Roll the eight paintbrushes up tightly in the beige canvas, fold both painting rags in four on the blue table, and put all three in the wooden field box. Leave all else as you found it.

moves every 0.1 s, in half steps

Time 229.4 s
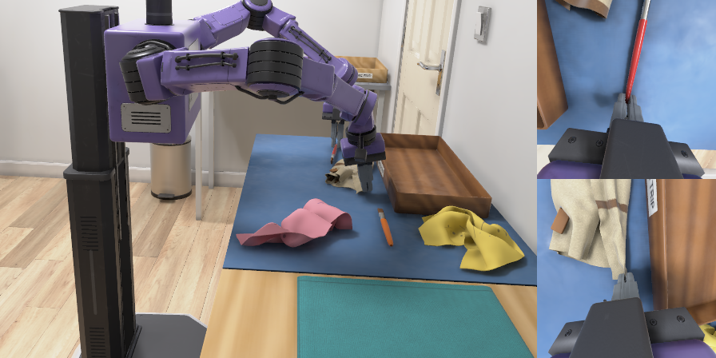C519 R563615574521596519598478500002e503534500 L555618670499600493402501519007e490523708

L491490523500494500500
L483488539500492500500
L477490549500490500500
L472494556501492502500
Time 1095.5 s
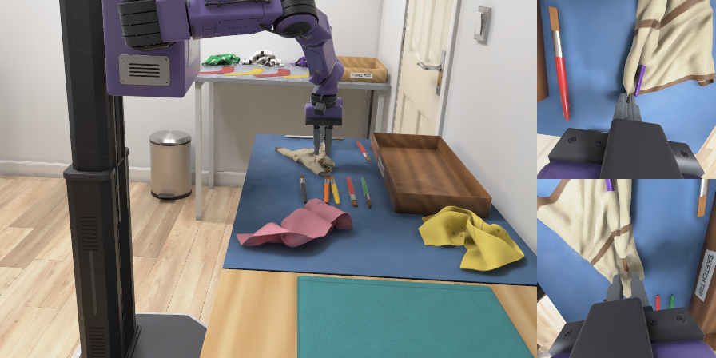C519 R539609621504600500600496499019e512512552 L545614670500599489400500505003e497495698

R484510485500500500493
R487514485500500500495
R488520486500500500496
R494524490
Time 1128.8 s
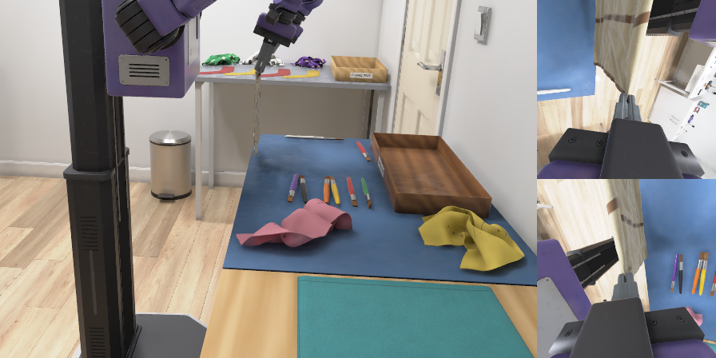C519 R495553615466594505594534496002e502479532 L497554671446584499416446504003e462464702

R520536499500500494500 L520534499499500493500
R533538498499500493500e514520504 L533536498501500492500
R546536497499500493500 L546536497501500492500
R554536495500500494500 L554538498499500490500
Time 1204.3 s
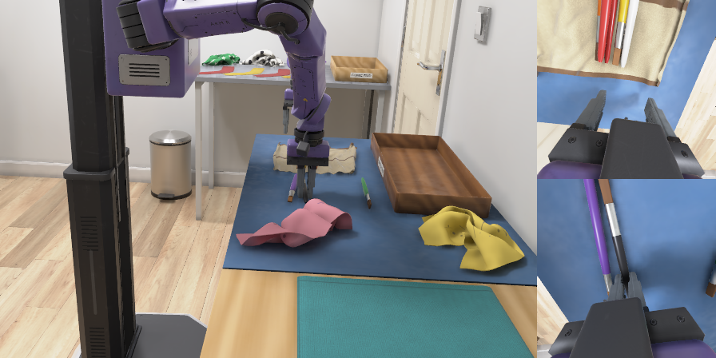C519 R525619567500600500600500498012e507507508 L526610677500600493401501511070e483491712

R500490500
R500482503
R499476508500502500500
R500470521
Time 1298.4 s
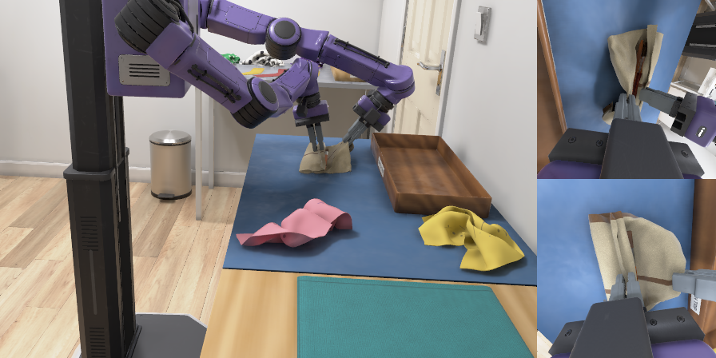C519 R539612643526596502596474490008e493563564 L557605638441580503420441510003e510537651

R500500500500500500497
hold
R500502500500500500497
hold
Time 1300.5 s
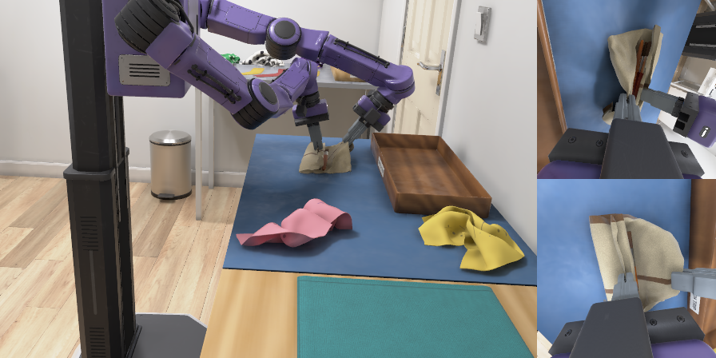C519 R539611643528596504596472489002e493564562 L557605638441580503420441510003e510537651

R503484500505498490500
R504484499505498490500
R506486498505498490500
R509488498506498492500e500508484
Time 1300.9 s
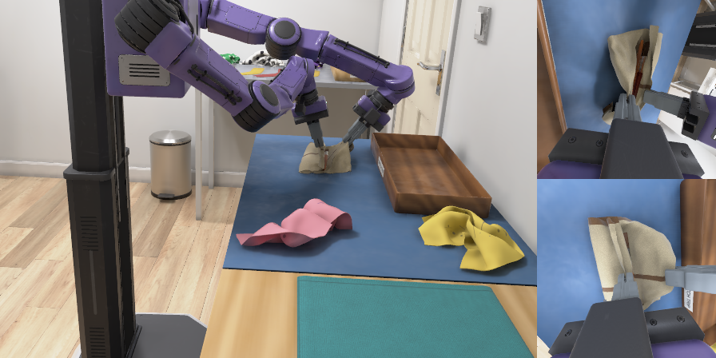C519 R540608642533594507594468490002e494564559 L557605638441580503420441510003e510537651

R510488499506498492500
R514490498506498492500
R519492497508498491500
R523494499508496491500
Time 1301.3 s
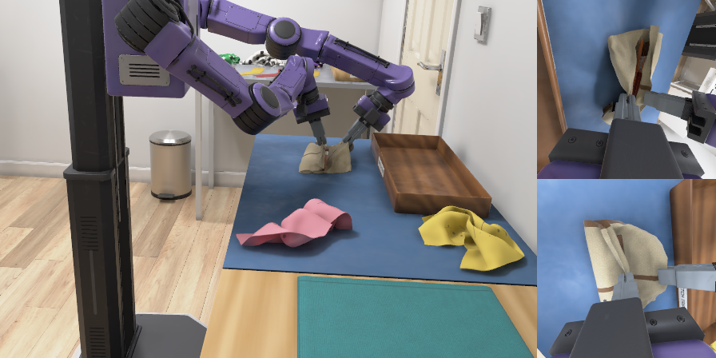C519 R542607642537592511593464490002e494565557 L557605638441580503420441510003e510537651

R524498497506496492500
R524506497505498493500
R521510497505498493500
R516512497503500495500
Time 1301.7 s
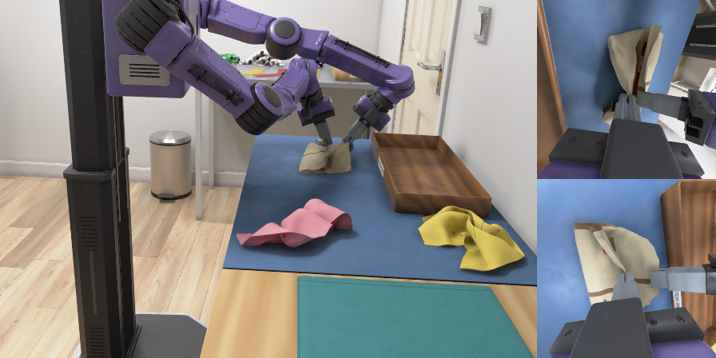C519 R546607642541590515591460490002e495564555 L557605638441580503420441510003e510537651

R509510498
R506506498500500497500
hold
hold
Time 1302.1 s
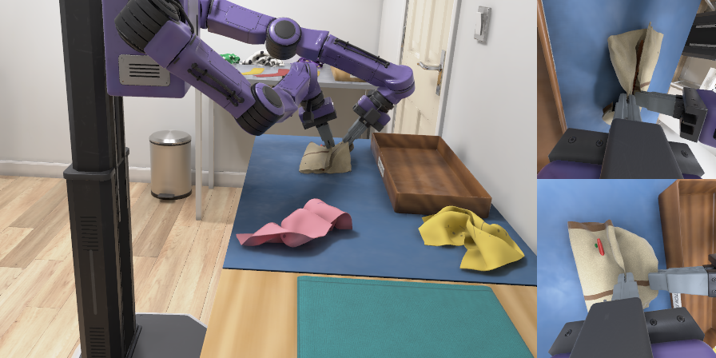C519 R548609642543589516590459490002e496564554 L557605638441580503420441510003e510537651

hold
hold
hold
hold
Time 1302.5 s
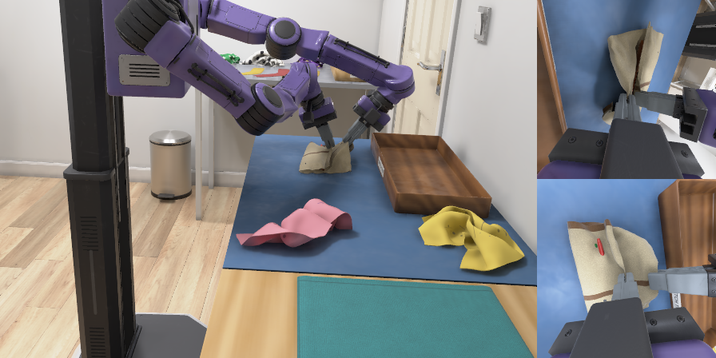C519 R548609642543589516590458490002e496564554 L557605638441580503420441510003e510537651

hold
R503502500e495504504
R506504500
R507508499499500498500
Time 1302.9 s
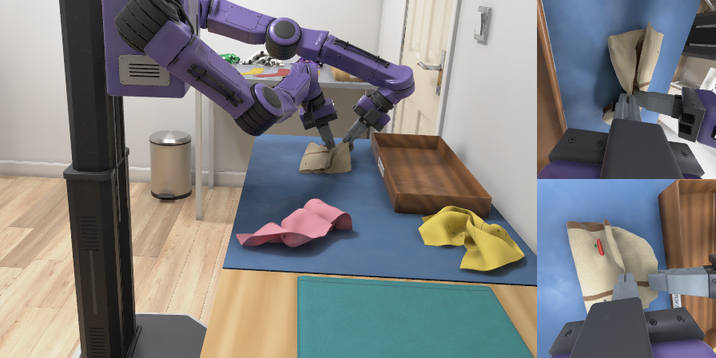C519 R548609642543589516590459490002e495565554 L557605638441580503420441510003e510537651

R507510499500500497500
R507512499
R504512499500500497510
R503508500499500498505
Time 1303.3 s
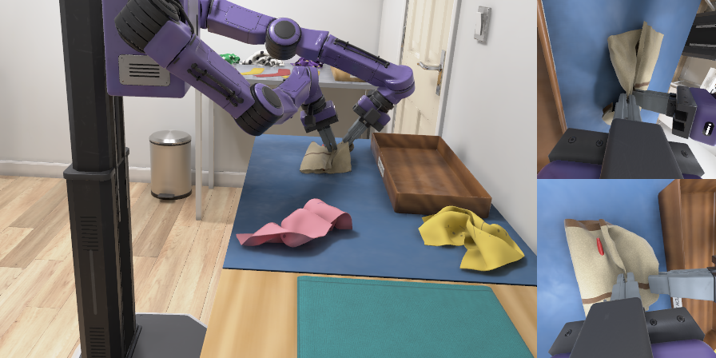C519 R549611641544589515590457490012e495565554 L557605638441580503420441510003e510537651

R500504500499500498504
hold
hold
R499494498
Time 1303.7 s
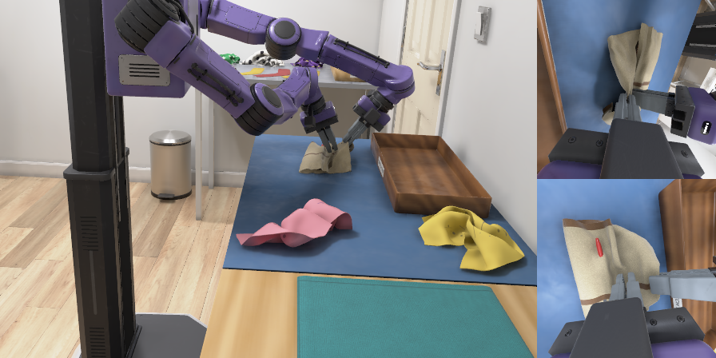C519 R549611642544588515590457490008e495565555 L557605638441580503420441510003e510537651

R496486498500500497500
R490474498501500492500
R482466497499500487505e497510487
R464462492500500482500e490518479
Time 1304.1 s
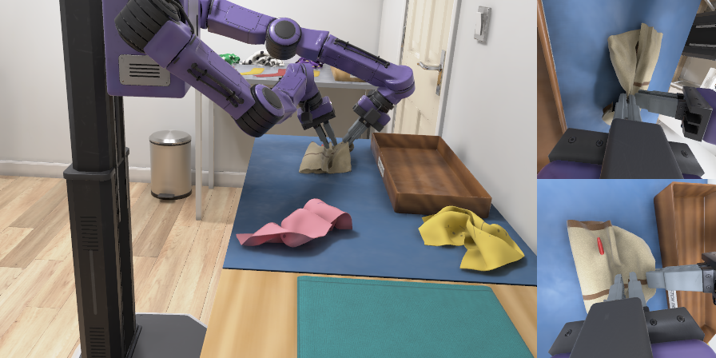C519 R548608641548587515588454490013e495565553 L557605638441580503420441510003e510537651

R450462488497498479500e486524475 Le501498504
R454472487492492478500
R468482491484486482500
R486494496478480487500
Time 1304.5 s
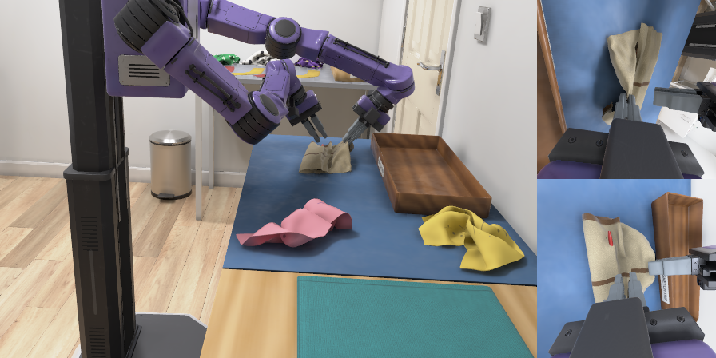C519 R540603639557581514582443495013e494568549 L557605638441580503420441510003e510537651

R496498498472474492500
R499500498469472495500
R499500498469472495503e509486511
R499500498470472497500
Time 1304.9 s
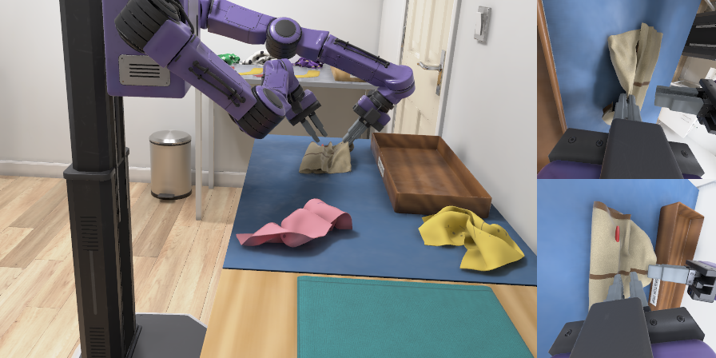C519 R540602639559580509578440520016e496565550 L557605638441580503420441510003e510537651

R499500498470472497500
R500500500470472497500
R500502500470472497500
R499500498470472497500e506486510
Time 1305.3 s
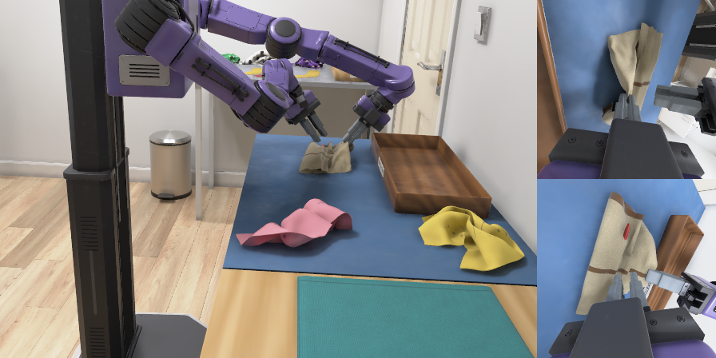C519 R540603639560580505571444543016e498562552 L557605638441580503420441510003e510537651

R499502498469472498503 Le500498500
R499502498469470498500
R500502500470470497504
R500502500470470497500
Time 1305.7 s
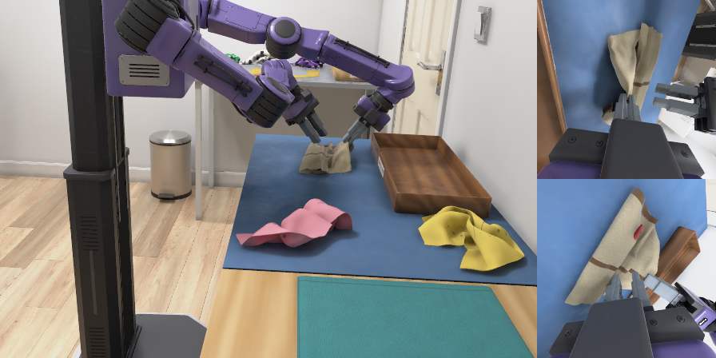C519 R540603639560580502562451561021e499560554 L557605638441581503420441510003e510537651

R500502500470472497511
R499504498469472495500e502490511
R499506498469472495510
R499506498470472497500
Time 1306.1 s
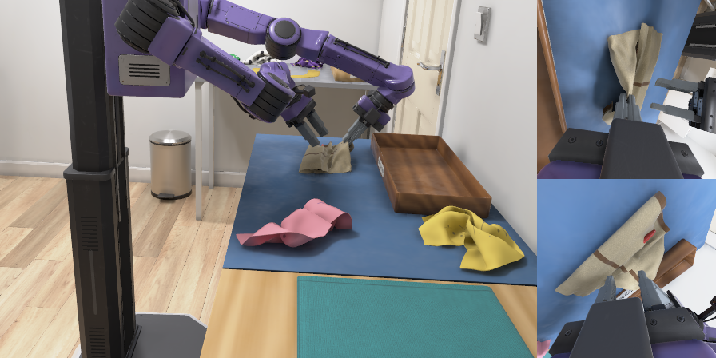C519 R540604639563578497548464580042e500558556 L557605638441580503420441510003e510537651

R500506500470472497510
R500506500470472497500
R500508500470472497511e502492509
R500508500470472497500
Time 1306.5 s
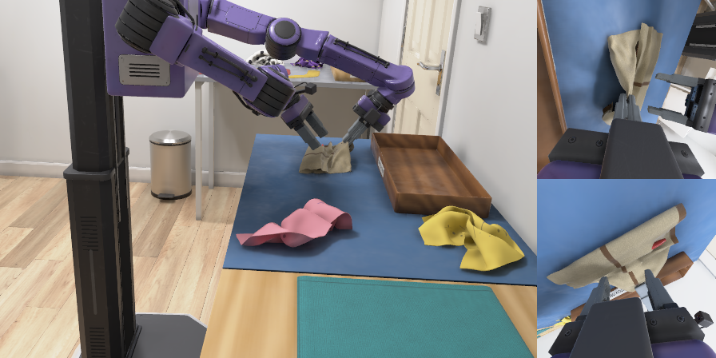C519 R540605639565575495532478592063e501555558 L557605638441580503420441510003e510537651

R498508501470472497510
R497508500473474497500
R500508500476476497511
R502508499479480497500
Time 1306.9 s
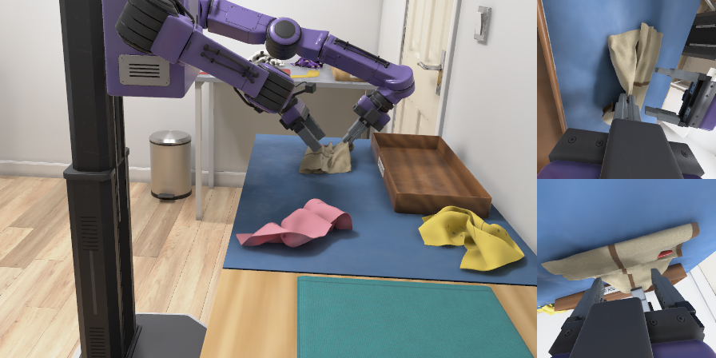C519 R540606639568573493518493598084e501554559 L557605638441580503420441510003e510537651

R502506499483484499510
R499506498489490499500
R498502501493492498500
R498502501
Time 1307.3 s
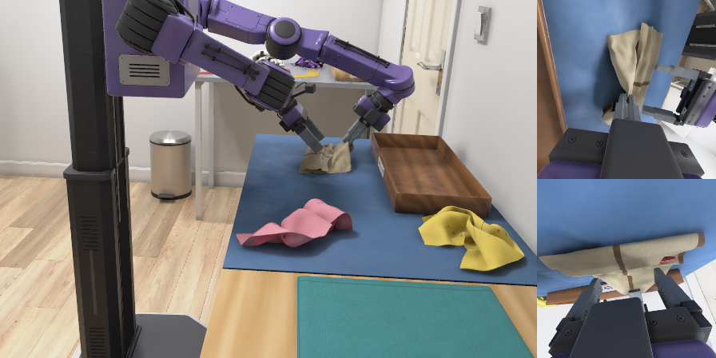C519 R540607639569572493511500599094e502553560 L557605638441580503420441510003e510537651

hold
hold
hold
R497498500e496508498
R494498500 L498498501499500498500
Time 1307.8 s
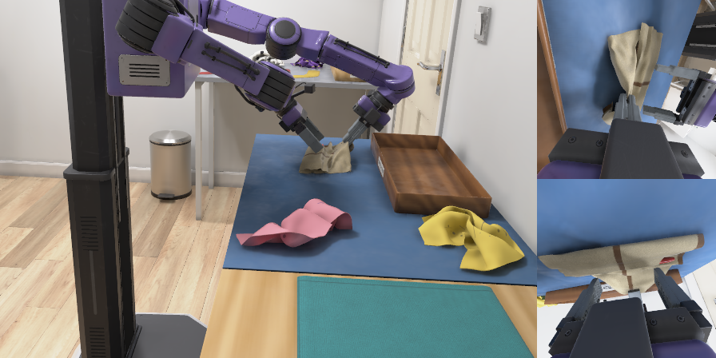C519 R539607639569572493510500599094e501553560 L557605638441580503420441510003e510537651

R487498501 L497496500499500496500
R482500500 L496492501499500493500
R476500503 L496492501499500493500
R472498501 L494490502499500490500
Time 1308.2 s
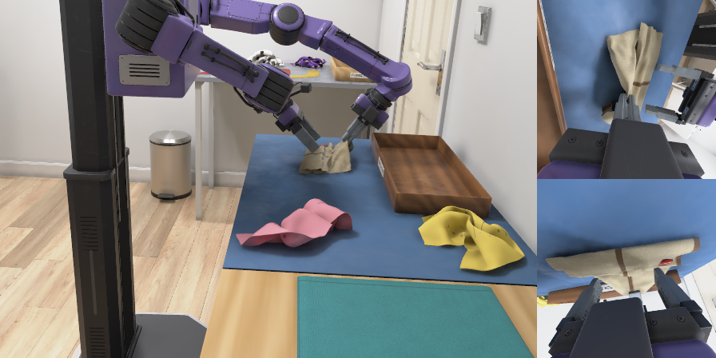C519 R536607639570571493510500599094e501554560 L556604638444583502418444510003e513528657

R470498502 L493490501499500490500
R469498503 L493490501499500490500
R469500503499500498500e490514506 L493490501499500490500
R469500503 L494490500499500490500
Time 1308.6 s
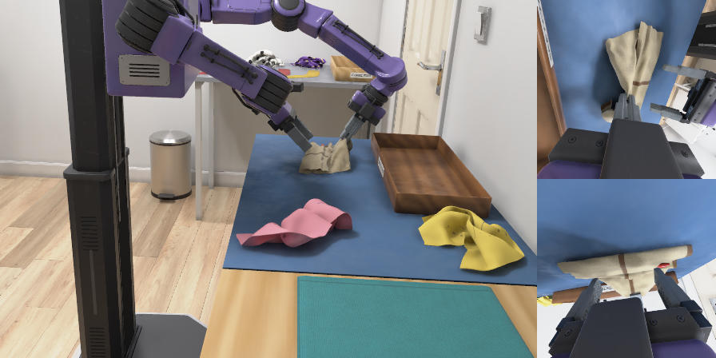C519 R531607639570571493510500599094e500555560 L555603638449586502415449510003e513519663

R469502503 L494490500498500489500
R469502503 L493490501498500489500
R469504503 L493488501499500490500
R469506503500500497500 L491488502499500490500
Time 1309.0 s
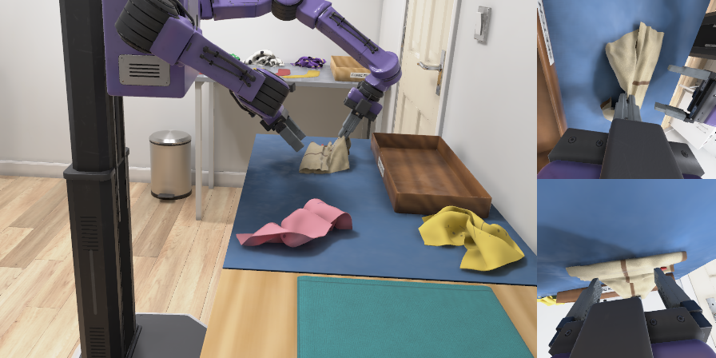C519 R526607640570571493510500599094e498557561 L554601639455589502411455510003e512512667

R470510505e487516506 L490486501499500490500
R471512504 L489484502501500489500
R474516504 L487482501501500489500
R476518503 L487482501499500490500
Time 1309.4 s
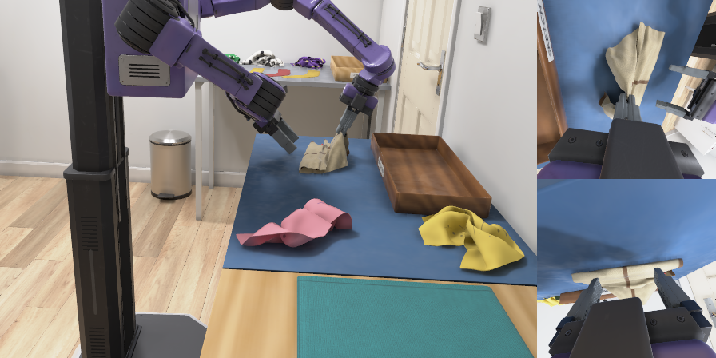C519 R521610640571570493510500599094e496559562 L552599639461592502409461510003e511505671

R479522503 L486484502499500490500
R486526502499500498500 L486484502499500490500
R490526501 L487486501499500490500
R493524501 L489486499498500491500
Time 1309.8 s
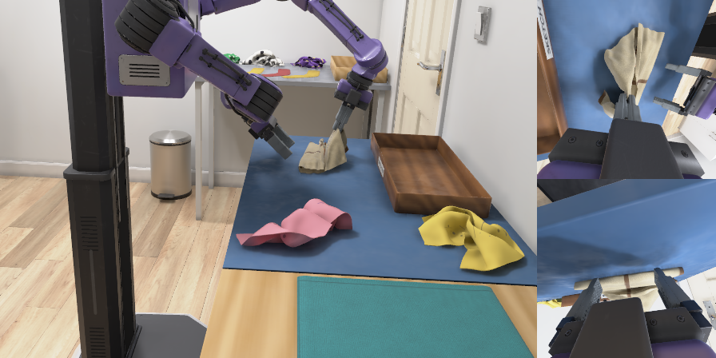C519 R519614641571570492510500599094e495560564 L550596639466594501407466511003e509499674

R496516501 L492490499
R498512501502500499500 L494494500499500496500
R500506500
L498498501
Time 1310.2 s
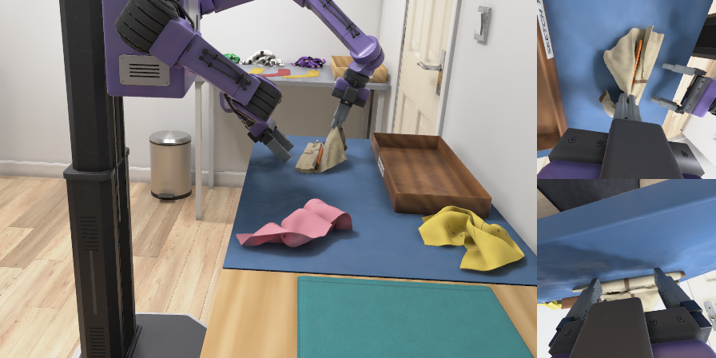C519 R518616641572569493510500599094e494561564 L549595639468595501406468511003e507496676

hold
hold
hold
hold
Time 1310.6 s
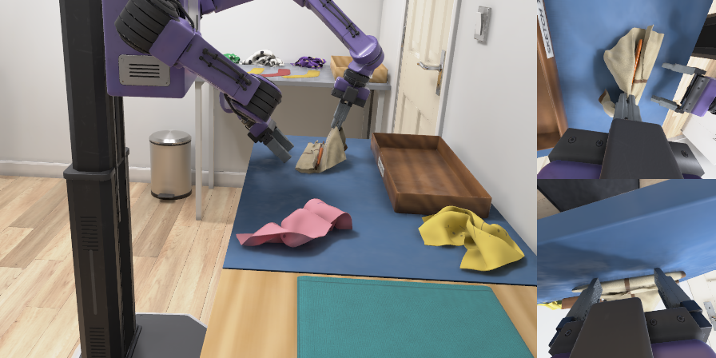C519 R518616641572569493510500599094e495561564 L549595639468595501406468511003e507496676

hold
R500492500e496506498
R500484500500502500496
R502472499501502502500
R503466497504506502496
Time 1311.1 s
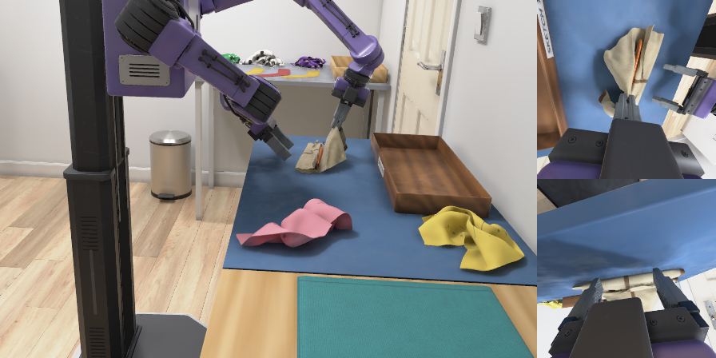C519 R518614641572569492511500599090e494561564 L549595639468595501406468511003e507496676

R506466498510514502500
R506472498518522503496
R506478498524528503500e493512495
R507480496527532503496e490516495
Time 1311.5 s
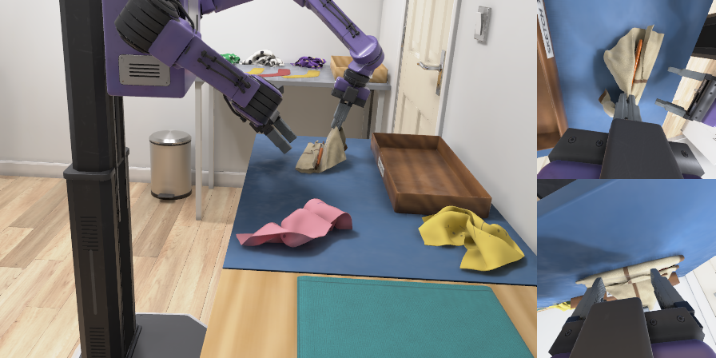C519 R519609640569571491521491597082e495561563 L549595639468595501406468511003e507496676

R507480496527534503500e489516496
R507482496528534505496e490514498
R510484496528534505500e492512497
R510488496528534505496e492512497
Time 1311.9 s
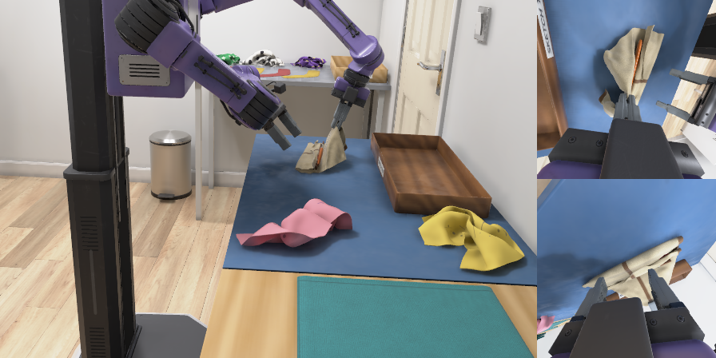C519 R521605640565575490540477589074e493564562 L549595639468595501406468511003e507496676

R512490495528534505500e492512497
R512492495528534505496
R512492495528534505500
R512494495527532503496
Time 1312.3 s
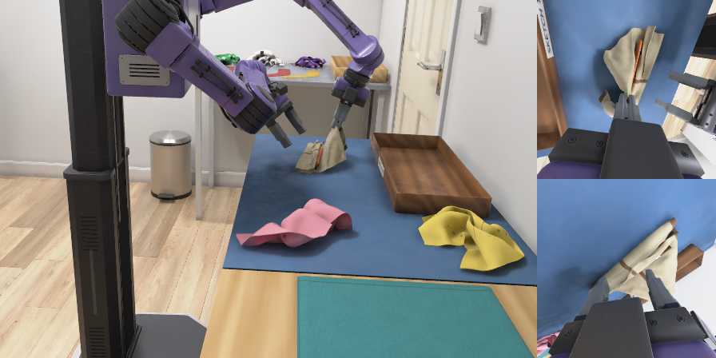C519 R522604639561578490556466576066e492566561 L549595639468595501406468511003e507496676

R512496495527532503500
R512498495528534505496e492512494
R513498497528534505500e489514494
R513500497528534505496
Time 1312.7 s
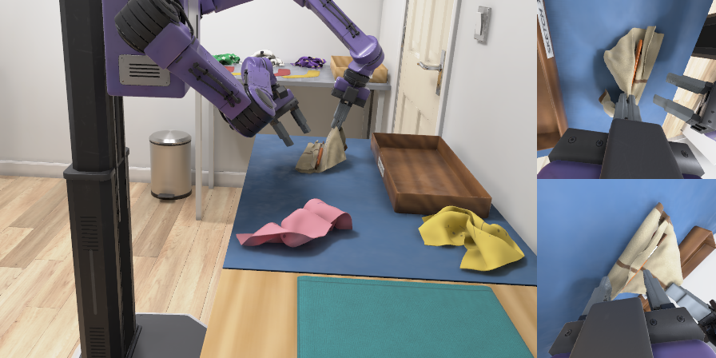C519 R525603639556582491572456554058e491567560 L549595639468595501406468511003e507496676

R514502495528534505500
R513504494528534505496
R513504494528534505500
R512506495528532505496
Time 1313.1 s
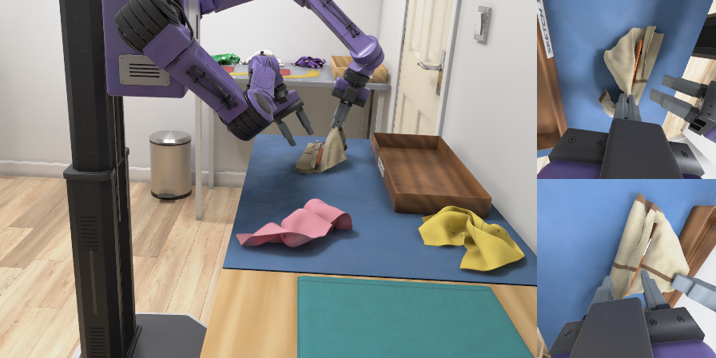C519 R527604638552585494582452531050e490569558 L549595639468595501406468511003e507496676

R513506497528532505500e491514492
R511508498528532505496
R511508498525532505500
R510508496524530503496
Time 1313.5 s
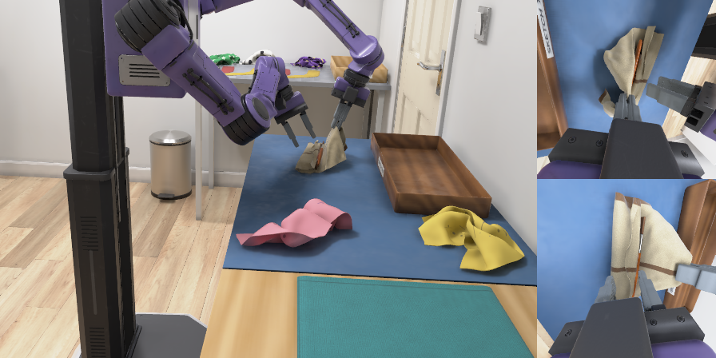C519 R529605637549587498587451507042e489571556 L549595639468595501406468511003e507496676

R510508496520526504500
R510510496515520502496
R510510499510512502500
R510514499506506500496
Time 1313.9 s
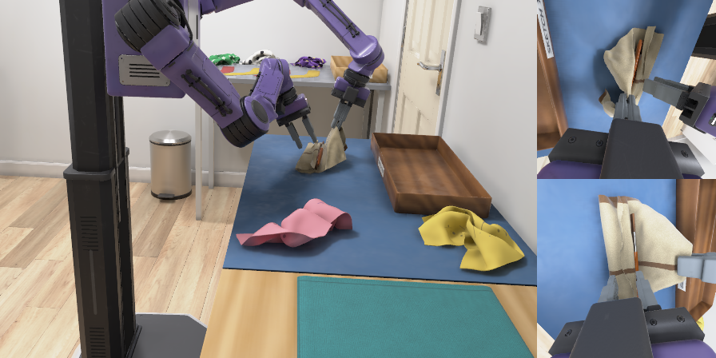C519 R531607637547588501588453491034e488572555 L549595639468595501406468511003e507496676

R510514499
R509516498501500502496
R507514499
R504514499500500503496e497502500
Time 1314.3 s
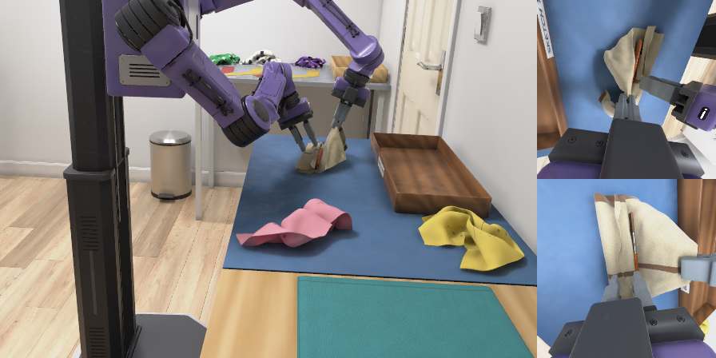C519 R533609637547588501588454490026e489571555 L549595639468595501406468511003e507496676

Re496502501
R502504499500500503496
hold
hold
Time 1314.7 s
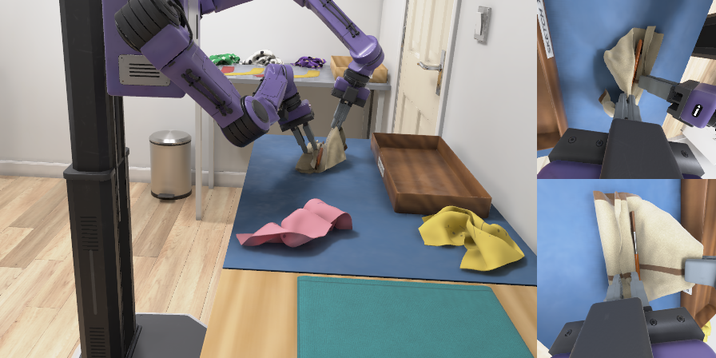C519 R533611637545589501589455490018e488572555 L549595639468595501406468511003e507496676

hold
hold
hold
hold
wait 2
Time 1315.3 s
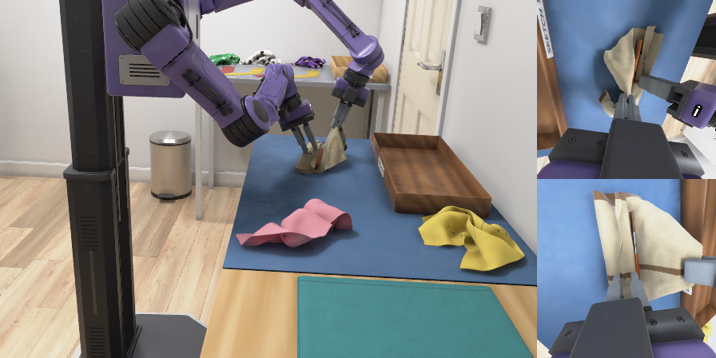C519 R533610637545589501589455490018e489571555 L549595639468595501406468511003e507496676

hold
hold
hold
hold
